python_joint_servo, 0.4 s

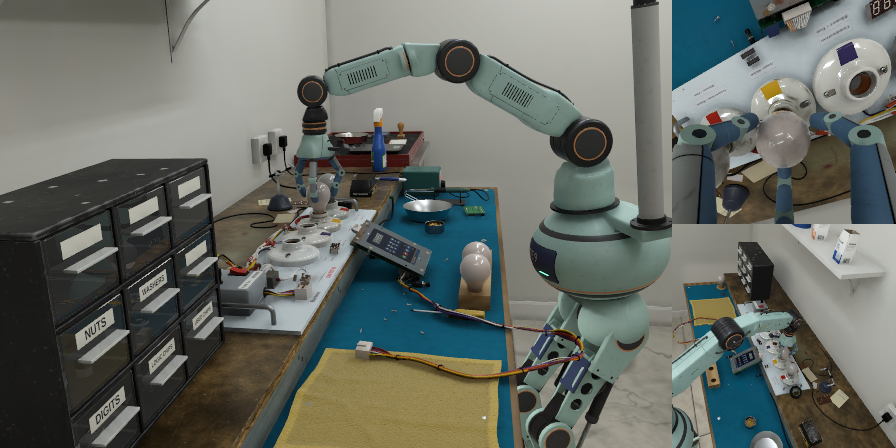R joints 5 44 54 1 75 -20, 633 -57 1031, 0 0 -100, 97 26 0, 66, tips 0 -41 146, 35 21 146, -35 21 146. Torso joints 286. Base. Camera 778 1515 1385, -11 -96 -27, -99 13 -4
arm.servo_j([0.090, 0.767, 0.948, 0.011, 1.303, -0.353])
arm.gripper.move(0.066)
arm.move_thumb(0.000, -0.041, 0.146)
arm.move_index(0.035, 0.021, 0.146)
arm.move_middle(-0.035, 0.021, 0.146)
torso.move(0.286)
base.move(0.000, 0.000, 0.000)

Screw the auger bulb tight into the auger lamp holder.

arm.servo_j([0.090, 0.766, 0.950, 0.010, 1.301, -0.704])
arm.move_index(0.035, 0.020, 0.147)
